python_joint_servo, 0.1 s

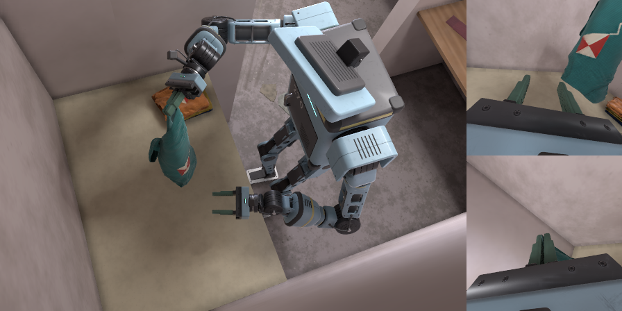R joints 90 21 -48 97 48 -47 -115, 580 16 625, 70 71 -3, 55 -58 -60, 3. L joints 1 26 -12 125 5 -26 19, 472 217 229, 95 -29 -9, -29 -96 -1, 55. Torso joints 511. Base. Camera 665 547 1670, -20 -32 -93, -95 29 11
right.servo_j([1.565, 0.366, -0.843, 1.701, 0.835, -0.821, -2.011])
right.gripper.move(0.003)
left.servo_j([0.024, 0.459, -0.207, 2.190, 0.082, -0.456, 0.333])
left.gripper.move(0.055)
torso.move(0.511)
base.move(0.000, 0.000, 0.000)

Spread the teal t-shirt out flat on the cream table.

right.servo_j([1.606, 0.382, -0.885, 1.679, 0.865, -0.792, -2.135])
right.gripper.move(0.004)
left.servo_j([0.023, 0.459, -0.208, 2.188, 0.082, -0.455, 0.333])
